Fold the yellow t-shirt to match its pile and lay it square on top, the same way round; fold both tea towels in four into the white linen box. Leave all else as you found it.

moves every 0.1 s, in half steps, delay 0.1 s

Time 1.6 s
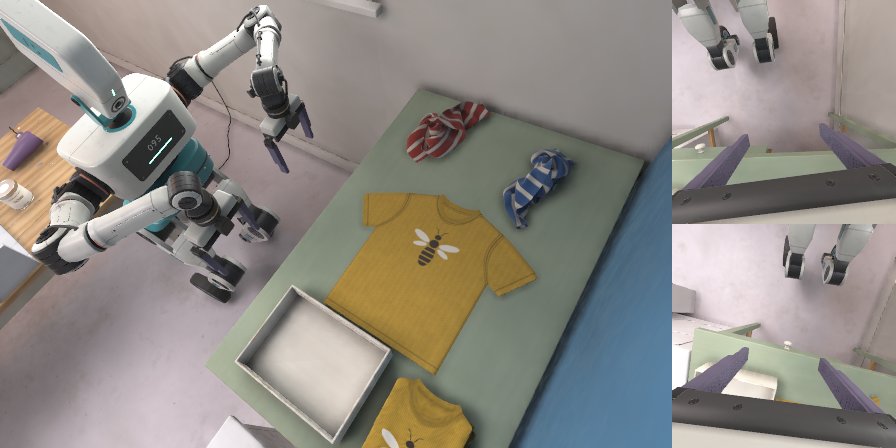C559 R393713360500600500550500586128e321656340 L425722440500600500550500587128e413665514

hold
B503500504
B511500516
B522501531
R504502501 L504502501 B532501545
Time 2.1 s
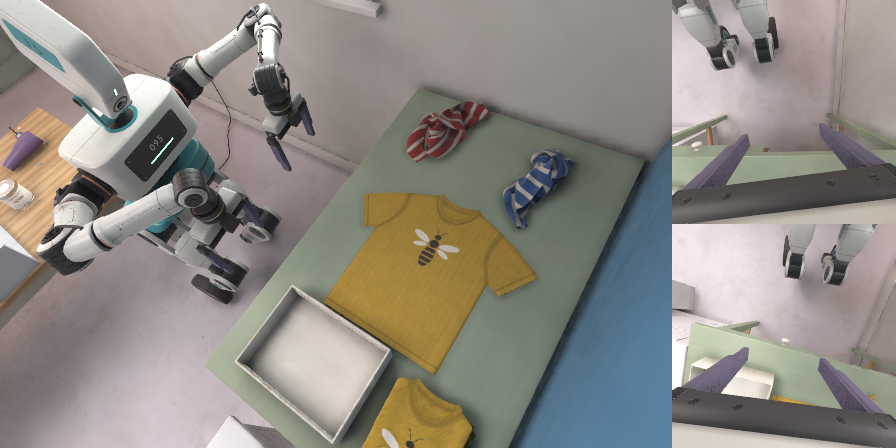C559 R401713363500600500546500589128e331656339 L430722444500600500546500589128e414665517

L503502503 B540502556
R502500501 B545502564
B548503568
B549503569
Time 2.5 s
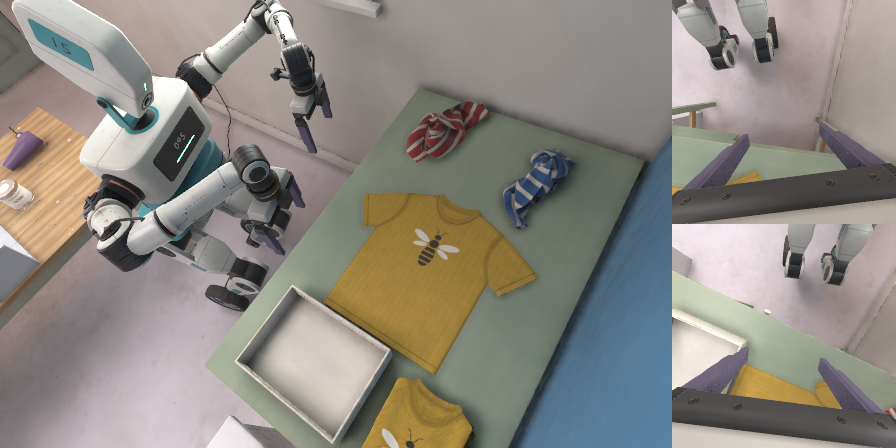C559 R435713376500600500528500596128e370656340 L447722461500600500528500596128e417665530

B547503567
B543503561
B536502552
B527501540
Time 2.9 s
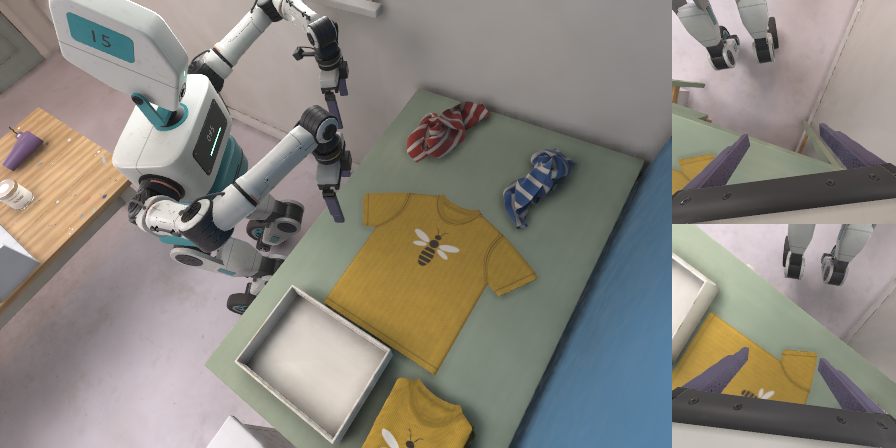C559 R466713395499600500509500600128e409656347 L461722481500600500509500600128e419665543

B518501526
L500498498 B508500510
R497500497 B504500495
L497498497 B509500481
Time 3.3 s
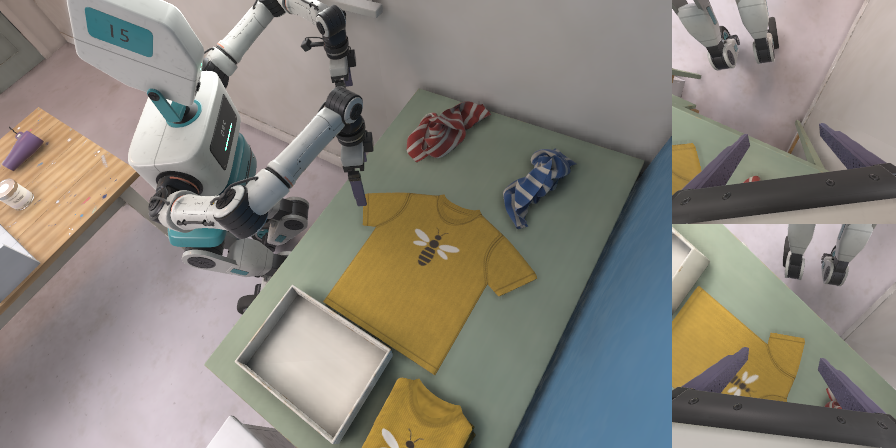C559 R472713400500600500505500600128e418656350 L465722486500600500505500600128e420665545

B518500468
L503504497 B526499456
R501502498 L503502497 B532498446
B536498438
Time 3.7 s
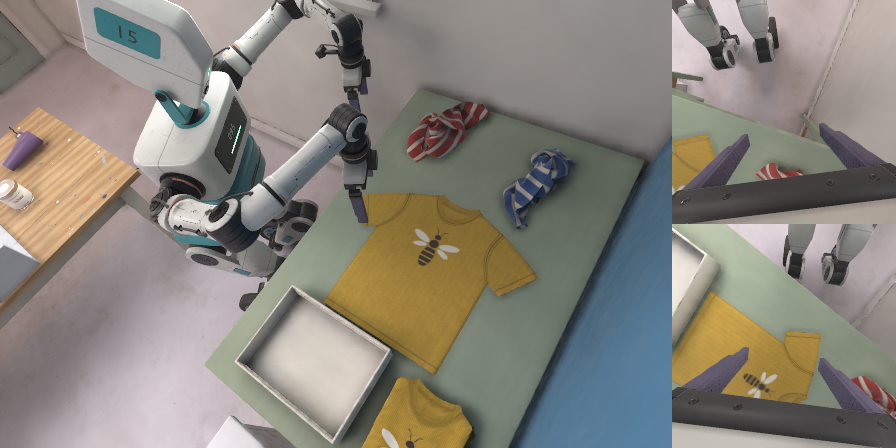C559 R476713382500600500518500598128e415656340 L480722468500600500518500598128e443665533

R500500498 B539498432
L500500498 B541497428
R500500498 B541497428
B540497430
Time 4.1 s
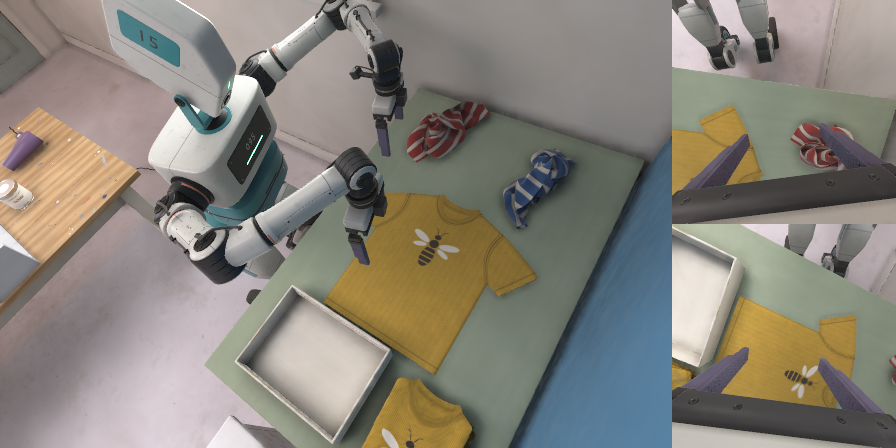C559 R478713352500600500539500592128e409656324 L500722435500600500539500592128e479665506

B537498435
B533498442
L500500502 B527498451
R500498502 B520499463
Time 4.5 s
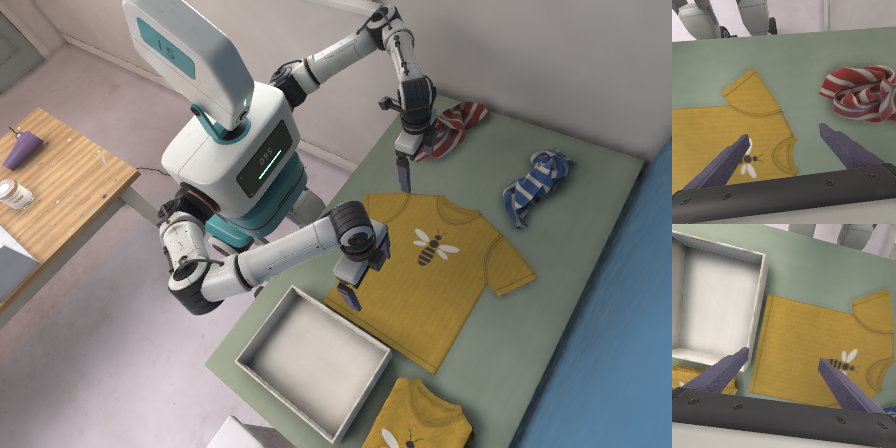C559 R474713327500600500555500583128e401656312 L511722405500600500555500583128e503665479

B513500476
R501498504 L499498504 B506500489
R501500504
R500500502
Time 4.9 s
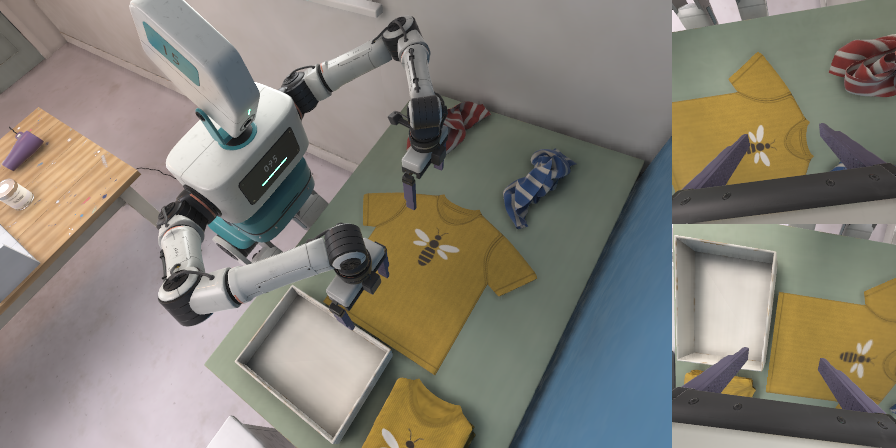C559 R472713322500600500559500581128e399656309 L513722398500600500559500581128e508665472

hold
hold
hold
hold
R497504503500508500496 L500504502500508500496
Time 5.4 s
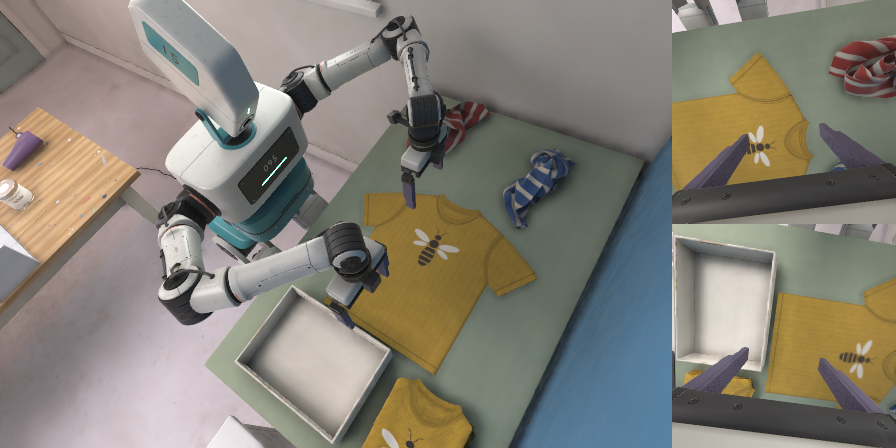C559 R472713322500600500559500581128e399656310 L513722398500600500559500581128e508665472

R491508504500516500489 L501508504500516500489
R485512506500526500500 L502512508500526500500
R481516509500532500487 L502516510500532500492
R481518509500534500500 L502518510500534500500
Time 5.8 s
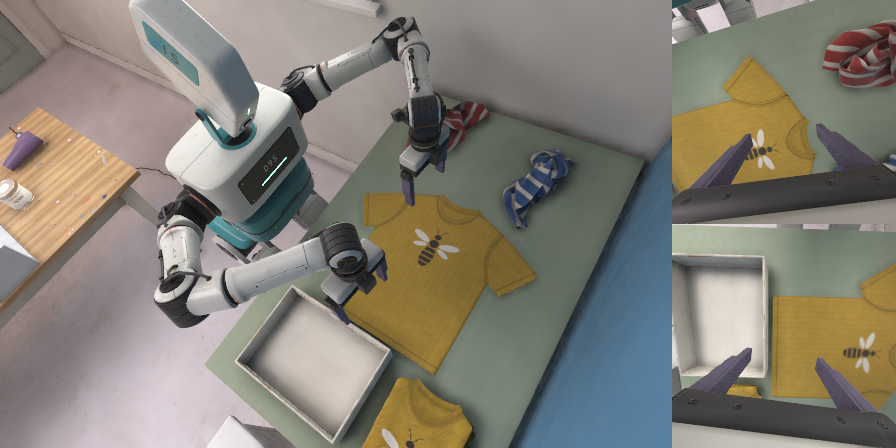C559 R469716323500600500573500568109e396656308 L513724399500600500573500569110e509667474

R483518508500536500493 L502518510500536500492
R483518508502536500500 L502518510500536500500
R483520508502534500492 L502518508500534500493
R483520508500534500500 L502516508500534500500
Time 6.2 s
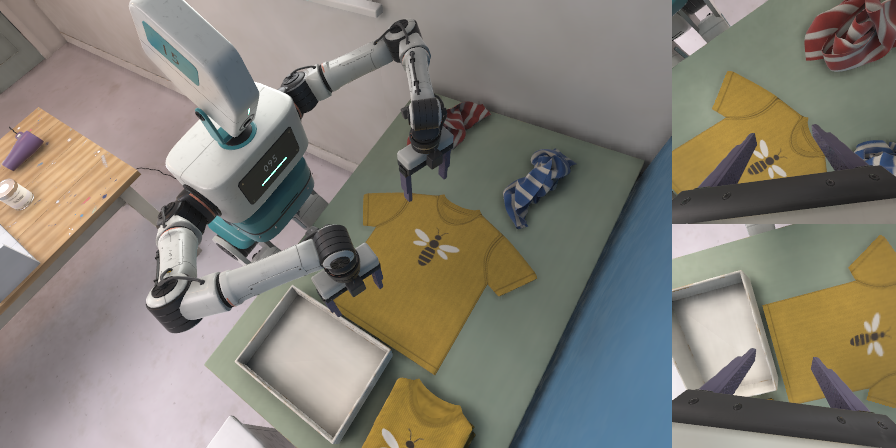C559 R466720325500600500589500546094e393657306 L514728401500600500589500546095e509670476

R483520506500534502493e487494497 L504518507500536500492e500504508
R485520508500536500500 L502518508500536500500
R487520505500536500492 L501516506500534500493
R487522505500534500500 L501518506500534500500
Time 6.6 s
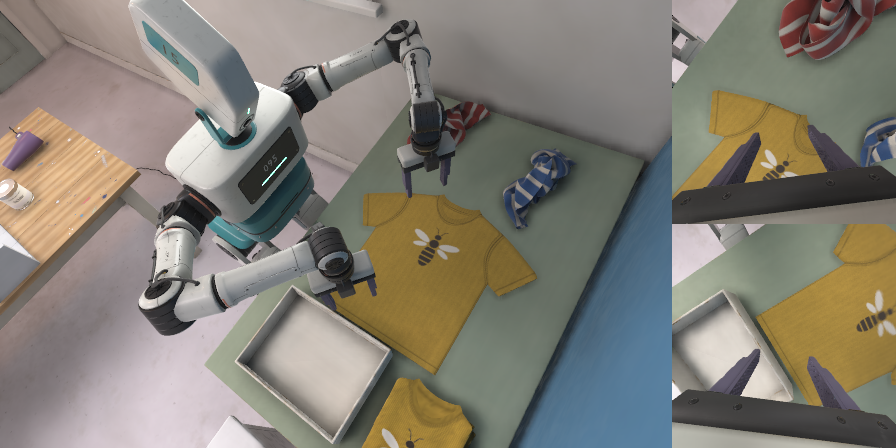C559 R462725326500600500598500520079e390656305 L514732403500600500598500520080e510672478

R487524505500534500493 L501518506500534500492
R489522505502534500500 L501518506500534500500
R491522504502536500492 L501518506500536500493
R491524504500536500500 L501518506500536500500
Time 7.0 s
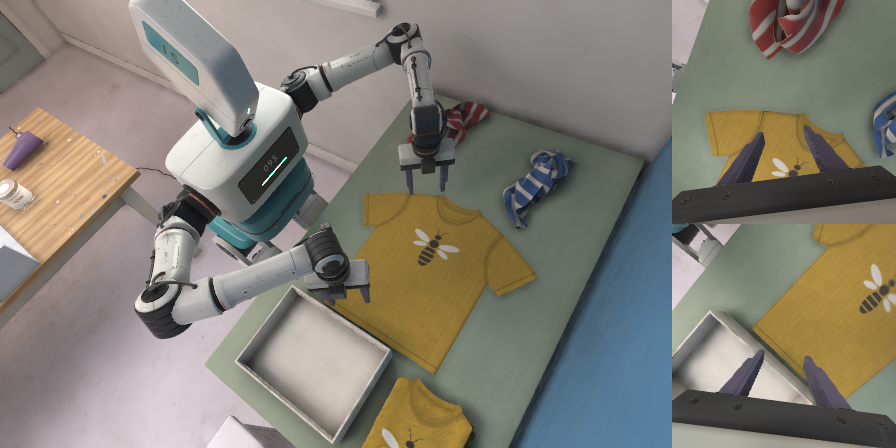C559 R460730327500600500600500493064e388657304 L514736404500600500600500493065e510675479

R490522502500534500493e496496501 L503518503500534500492
R492522502500534500500 L503518503500534500500
R494524501500536500493 L501520504500534500493
R494526501500534500500 L500518502500534498500e499502506
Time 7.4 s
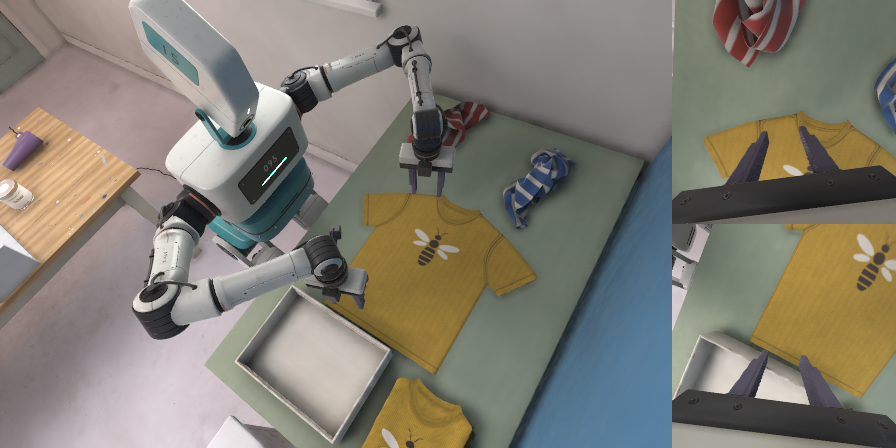C559 R458735328500600500594500466050e388657304 L515740405499600500594500466050e510677480

R496524499500534500492 L500518502500536498492
R496524499500536500500 L500518502500536500500
R498526500500532500500 L500518500500532500500
R498526499500520500500 L500518500500520500500
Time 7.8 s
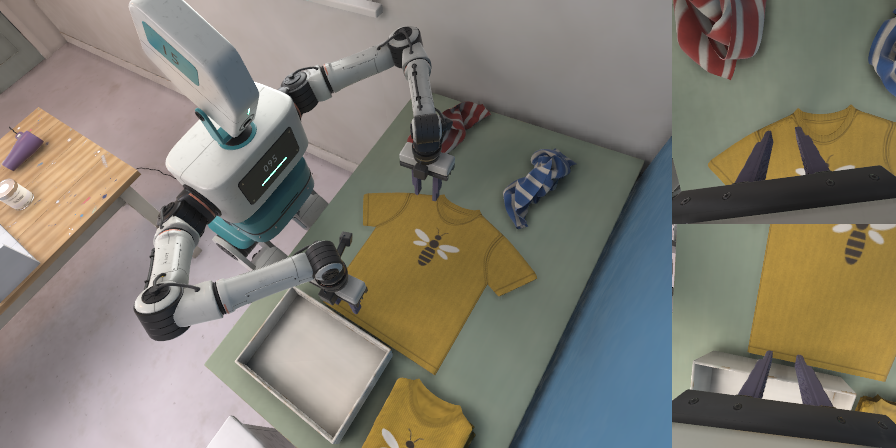C559 R457741328500600500582500443042e388658304 L515745405500600500582500443042e511679480

R498526499 L500518500
R500526498 L500520500
R500528498 L500520500
R500530498 L500520500
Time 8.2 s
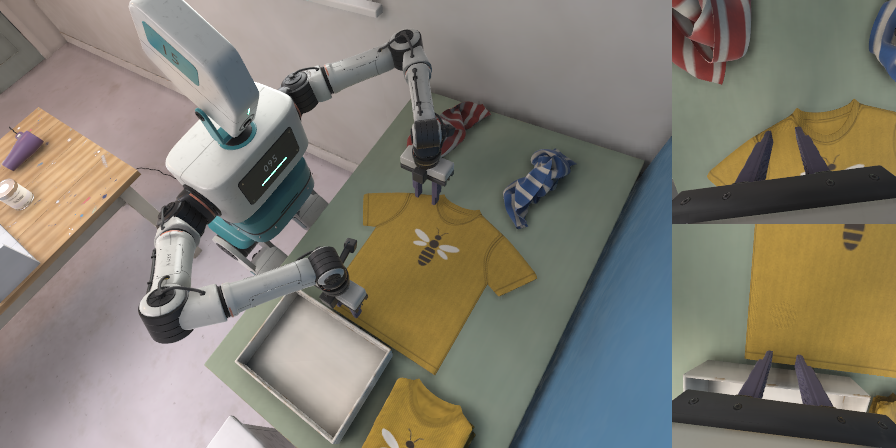C559 R457747327500600500580500440042e389660303 L515749405500600500580500440042e511681480

R500528498e504506499 L500518500
R498522500e504504499 L500514500
R500516500e502504500 L500510500
R500510500
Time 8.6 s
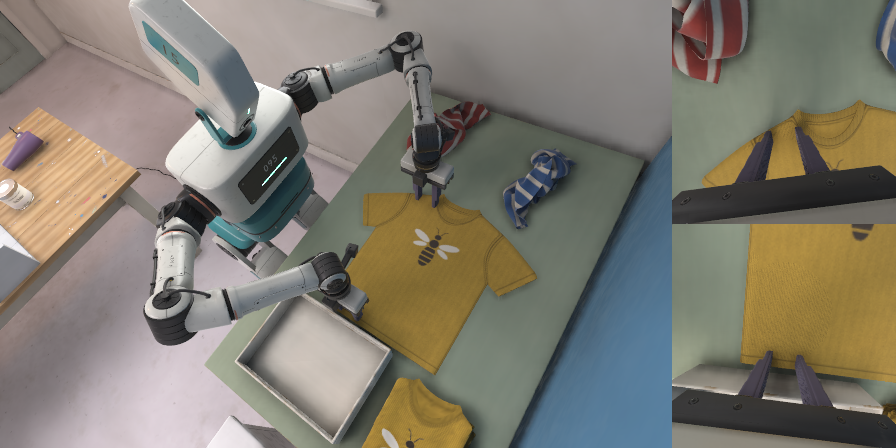C559 R457752327500600500580500440042e390662302 L515752405500600500580500440042e511682480

L500506500
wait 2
R500506498502500500492 L500506500500500500493
hold
R500506500500500500500
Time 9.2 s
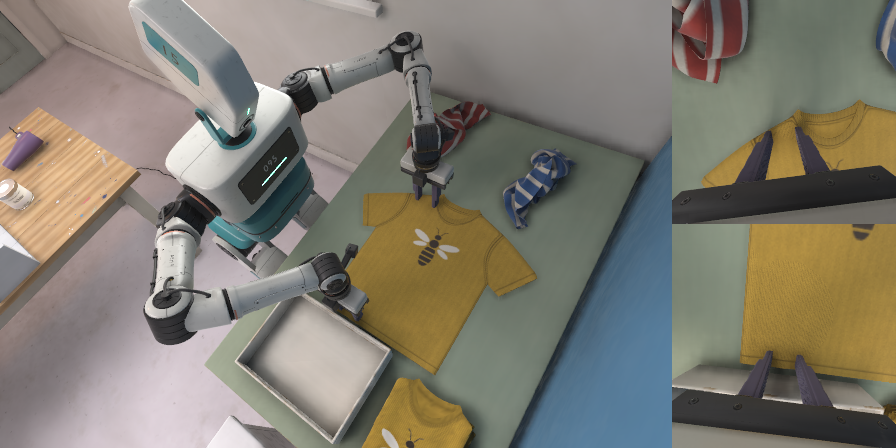C559 R457751327500600500580500440042e389662302 L515752405501600500580499440042e511682480

hold
hold
hold
R500506498500500500493 L500506502500500502493
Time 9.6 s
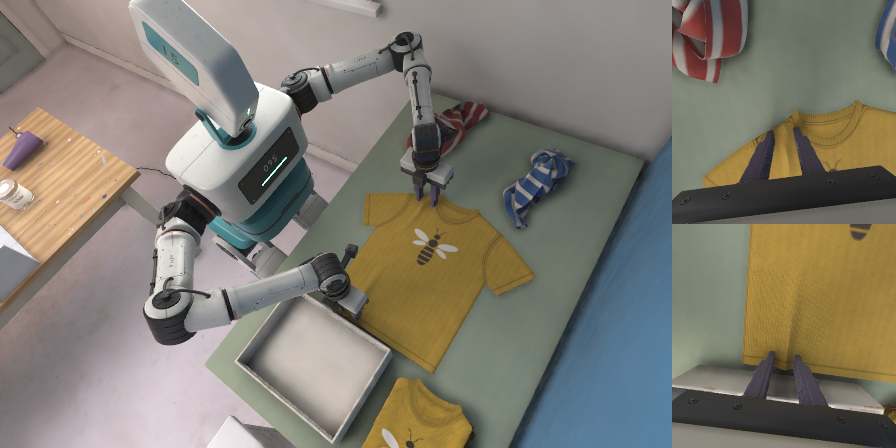C559 R457751327500600500580500440034e389662302 L515752405501600499580499440035e511682480

hold
hold
hold
R498506499500500502493 L500506502502500500493
hold
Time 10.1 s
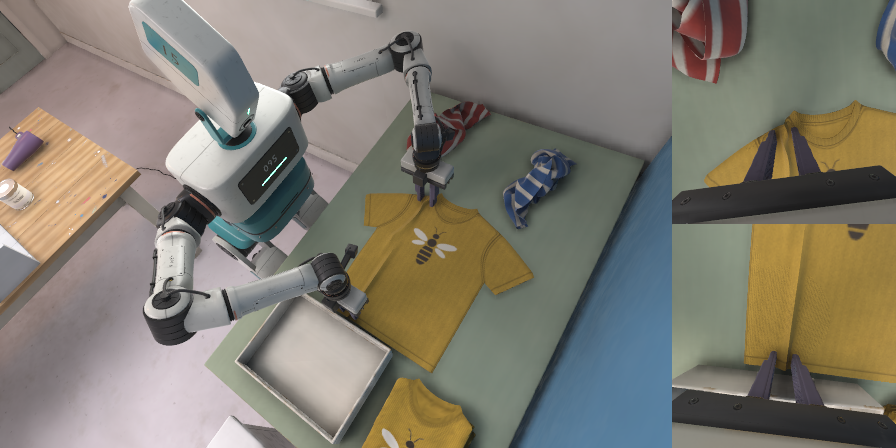C559 R457751327500600500580500440020e389662302 L515752405500600499580499440021e511682481

hold
hold
R500506500500500500493 L499506502502498501492
hold
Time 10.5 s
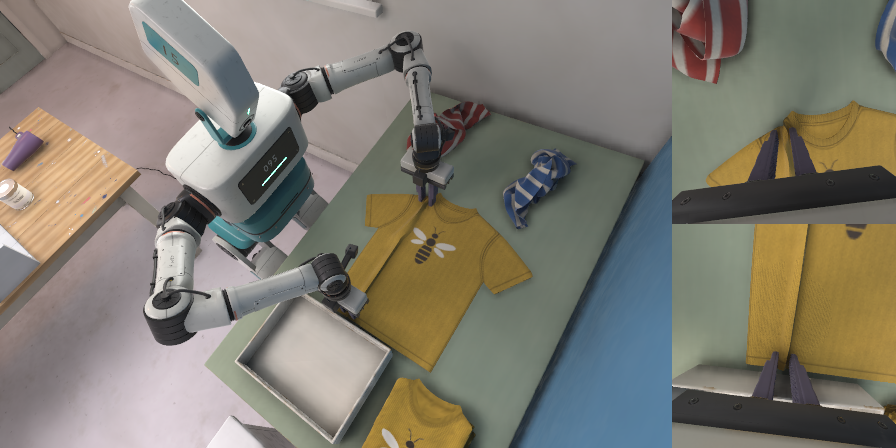C559 R457751327500600500580500440014e389662302 L515751405500600500580500440013e511682480

L500506500500500500500
hold
R500506500500500500495 L499506502500500502495
hold
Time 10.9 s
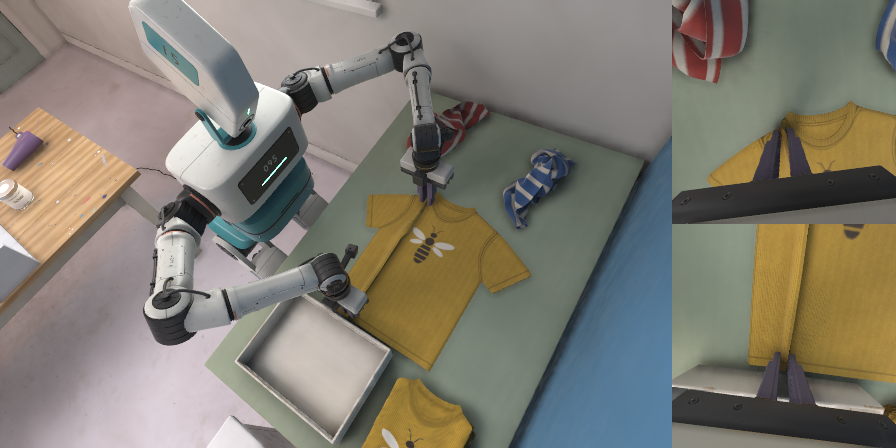C559 R457751327500600500580500440008e389662302 L515751405500600499580499440007e511682481

R498506499500500502497
L500506502502500500500
L500506502502500500495
R498506500500500500500
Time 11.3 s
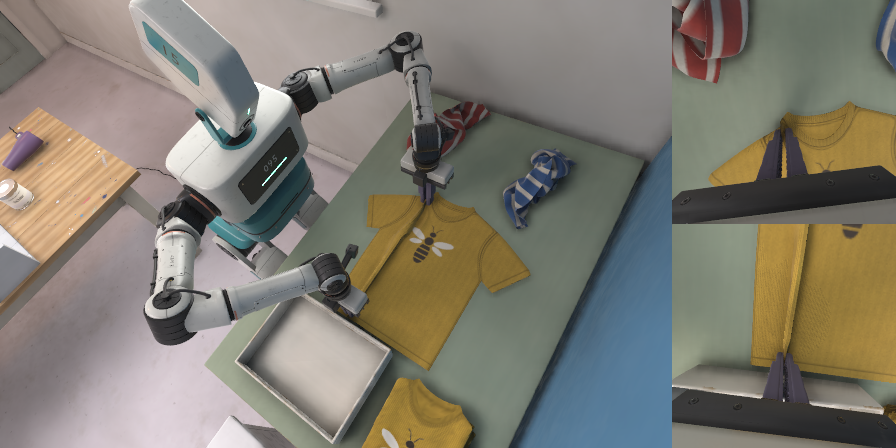C559 R457751327500600500580500440004e389662302 L515751405500600499580499440004e511682480

hold
hold
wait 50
R498502499 L499502502e500494500
R498492499e502486500 L499492502e500482498
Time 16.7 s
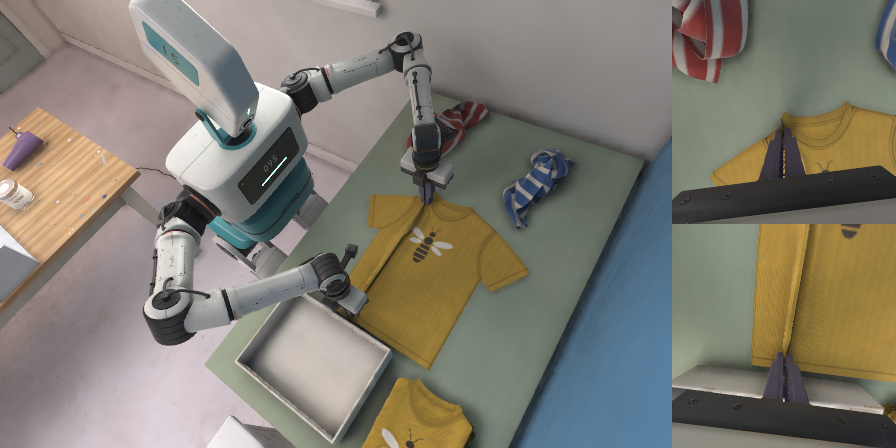C559 R457751327500600500580500440004e389661302 L515751405500600500580500440004e511681480

R500474500e502472500 L500474500e500468498
R500458500e500460500 L500458500e500458498
R500448500e498454500 L500446500e500454500
R500450500e498454500 L500450500e500456500
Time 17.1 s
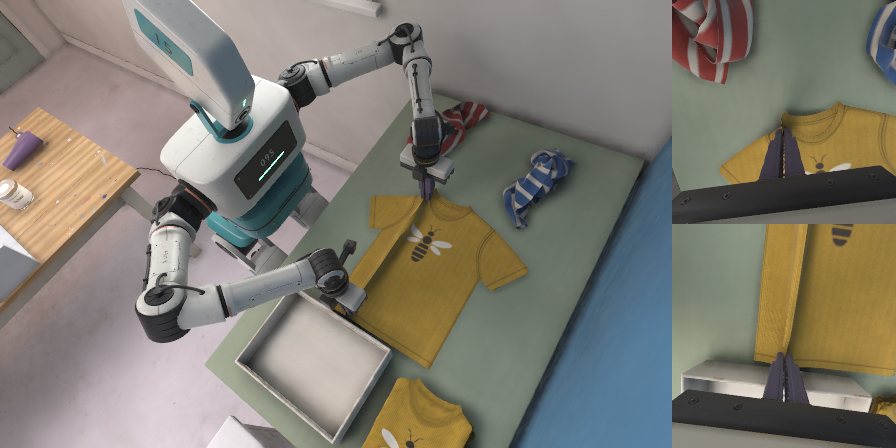C559 R457743327500600500580500440004e389653302 L515743405500600500580500440004e511673480

R500454500e500456500 L500456500e500458500
R500458500e502458500 L500460500e500458500
R500458500e500458500 L500456500e500456500
R500460500e500460500 L500460500e500458500
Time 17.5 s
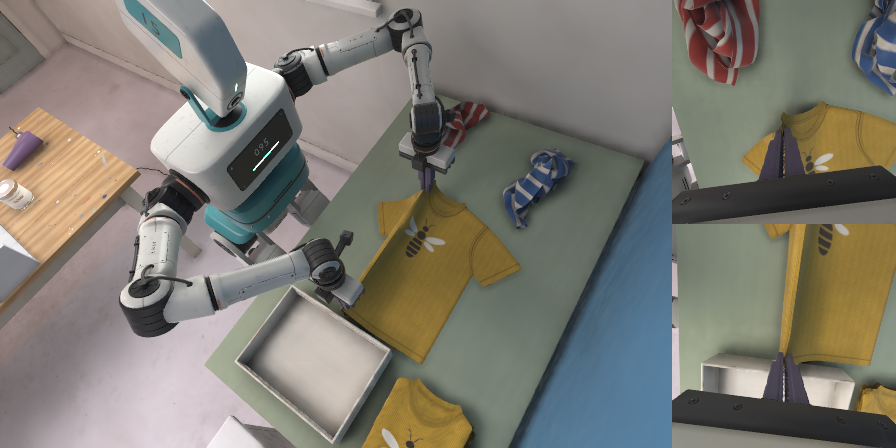C559 R457733327500600500580500440004e389644302 L515733405500600500580500440004e511663480

R500464500e502462500 L500466500e500462500
R500476500e504466499 L500476500e500466500
R500490500 L500488500
hold
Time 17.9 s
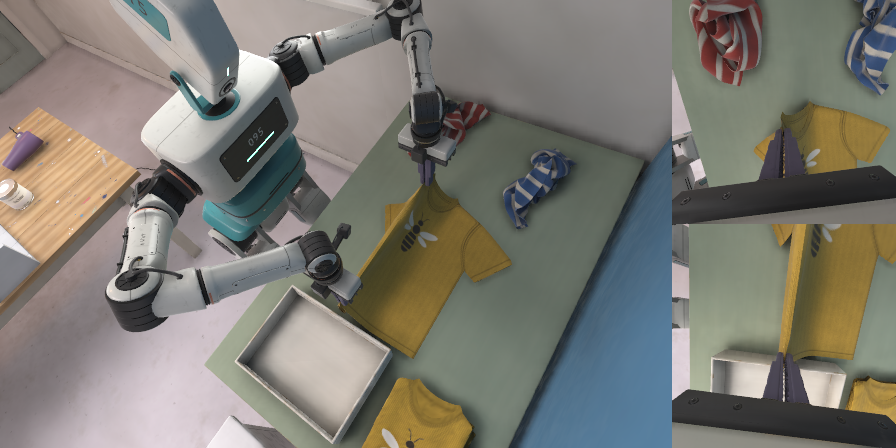C559 R457727327500600500580500440004e390637302 L515727405500600500580500440004e511656480

hold
hold
hold
hold
hold
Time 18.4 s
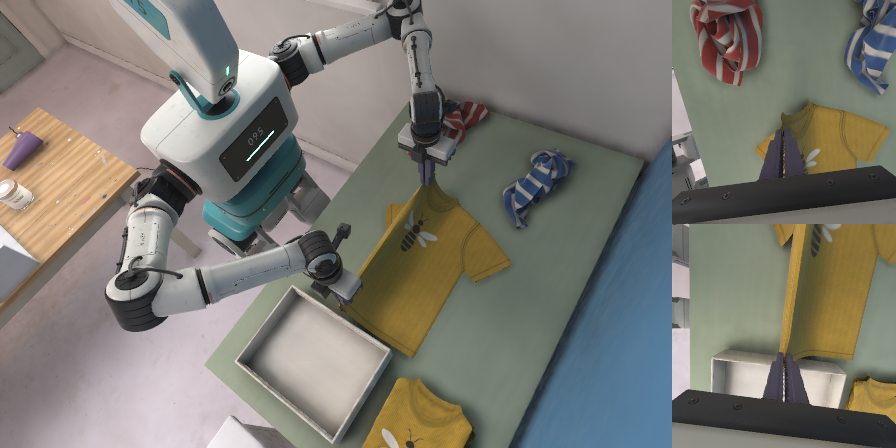C559 R457727327500600500580500440004e389637302 L515727405500600500580500440004e511657480

R499486502 L500486502
R499470504 L501470504
R499454506 L500454508
R500442508 L500442510
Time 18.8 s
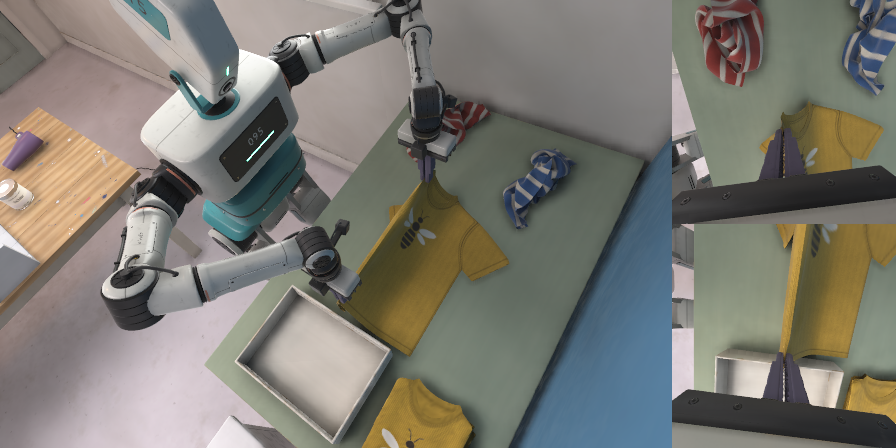C559 R457721328500600500580500440004e388635303 L515721406500600500580500440004e510655481

R500436508 L500436510
R500436508 L500436508
R498436509e493470514 L500438508e494472501
R500436508e493468514 L500438510e494470501
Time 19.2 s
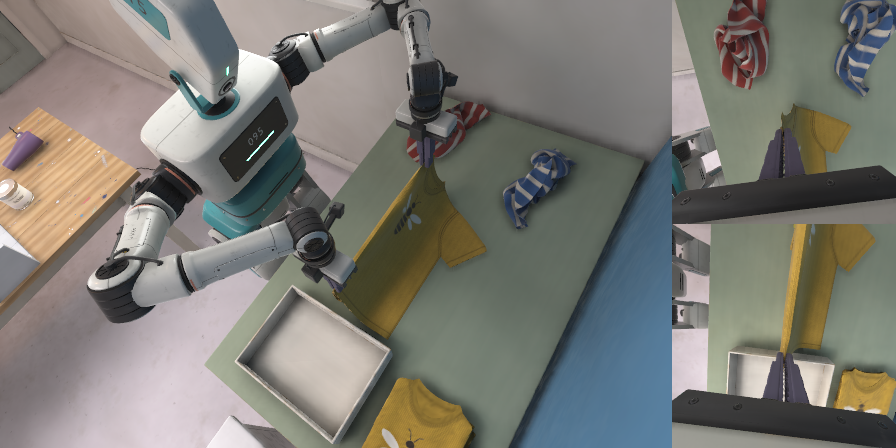C559 R457707330500600500580500440004e386629305 L515707408500600500580500440004e509649483

R500436508 L500436510e494474501
R498438509 L500436508e494476499
R498438509 L500436508e493476498
R500436508 L500436510e493476498
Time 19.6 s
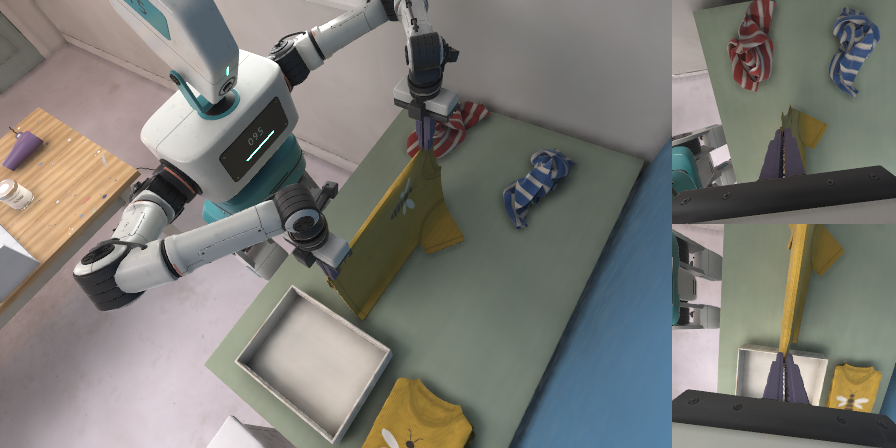C559 R456693332500600500580500440004e385623308 L515693410500600500580500440004e508644483

R500436508 L500438510e491470498
R500438508 L500438508e487460499
R500436508 L500436508e485456497
R498436509 L500436510e481452498
